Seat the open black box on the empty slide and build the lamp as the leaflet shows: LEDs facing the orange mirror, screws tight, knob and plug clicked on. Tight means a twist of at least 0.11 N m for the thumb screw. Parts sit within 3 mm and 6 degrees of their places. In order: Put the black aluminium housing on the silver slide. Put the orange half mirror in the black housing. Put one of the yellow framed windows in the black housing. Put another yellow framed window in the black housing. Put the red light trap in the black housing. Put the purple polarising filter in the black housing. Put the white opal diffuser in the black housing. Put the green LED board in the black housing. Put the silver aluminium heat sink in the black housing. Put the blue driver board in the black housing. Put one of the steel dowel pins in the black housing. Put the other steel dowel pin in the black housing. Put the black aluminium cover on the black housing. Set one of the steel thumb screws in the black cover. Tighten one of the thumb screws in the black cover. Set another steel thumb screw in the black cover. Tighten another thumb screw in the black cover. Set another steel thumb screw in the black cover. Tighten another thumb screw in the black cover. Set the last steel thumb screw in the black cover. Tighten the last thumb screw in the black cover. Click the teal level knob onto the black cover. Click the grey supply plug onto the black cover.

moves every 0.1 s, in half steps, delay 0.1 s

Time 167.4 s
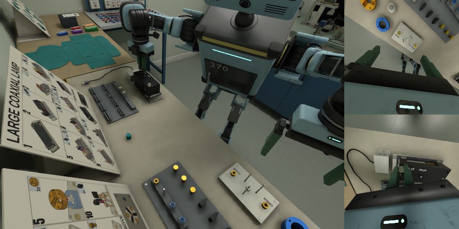C544 R473606430500600499576499435013e451568503 L570578292500600500415500553110e632547330

R502500503502614499500
R504500502502616499500e501496502
R504500502502616499500
R504500502502614499500
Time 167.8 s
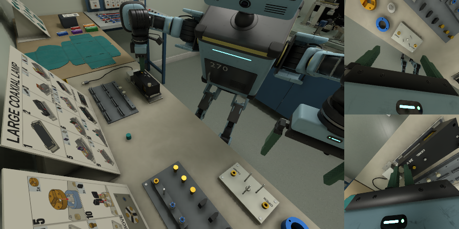C544 R473606431501600499500499400013e451568504 L569578292500600500415500553110e632547331

R503500501502614499500
R503500501502614499500
R503500501502572499510
R503500501500482500508e503494501
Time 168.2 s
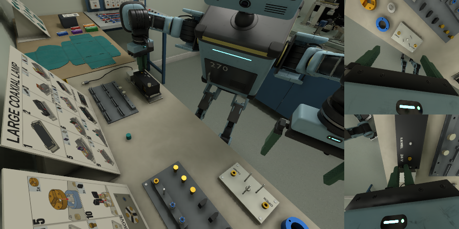C544 R473606431501600500432500427013e451568503 L570578292500600500415500553110e632547331

R503500501500412500500
R502498499500388500500
R500500500500386500500
R500500500500386500500
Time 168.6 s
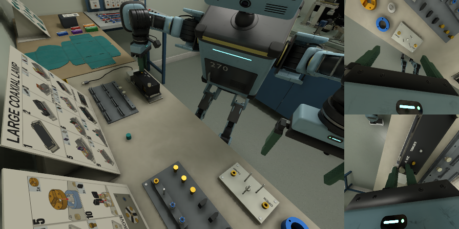C544 R473606431501600500478500402021e451567503 L570578292500600500415500553110e632547330

R500500500500384500500
R500500500500384500500e503496501
R500500500500386500500
R500500500500386500500
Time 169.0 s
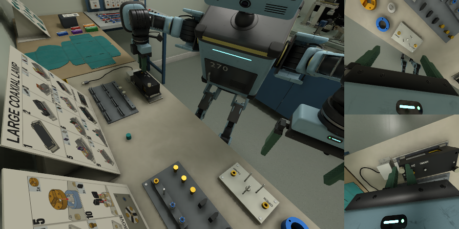C544 R473606431501600500551500414021e451567503 L570578292500600500415500553110e632547330

R500500500500384500500
R500500500499384498500
R500500500500386500500
R500500500500386500500
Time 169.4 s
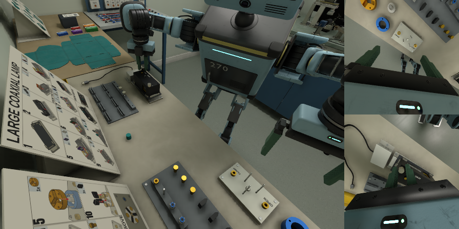C544 R473606431501600500600499493021e451568503 L570578292500600500415500553110e632547330

R500500500500384500500e503496501
R500500500500384500500
R500500500500386500500
R500500500502386499500
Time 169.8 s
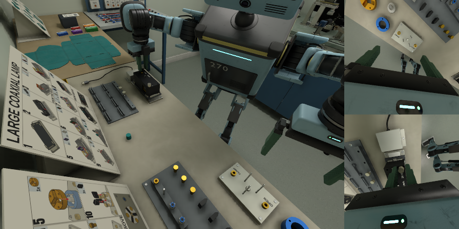C544 R473606431500600500578500563021e451568503 L570578292500600500415500553110e632546330

R500500500502384499500
R500500500499384498500
R500500500499386498500e502498503
R500500500500386500500
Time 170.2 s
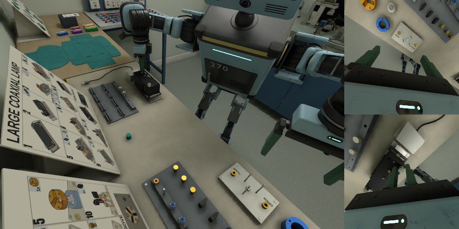C544 R473606431501600500493500600021e451569503 L570578292500600500415500553110e632547330

R500500500500384500500
R500500500500384500500
R500500500500386500500
R500500500500386500500e503498501
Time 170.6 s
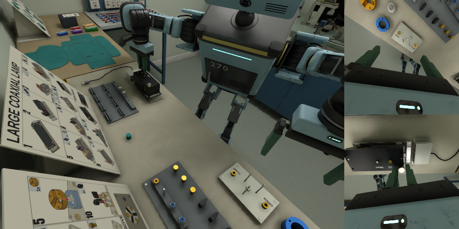C544 R473606431501600500420501560021e451569503 L570578292500600500415500553110e632546330

R500500500500386500500
R500500500500396500500
R500500500500436500500
R500500500
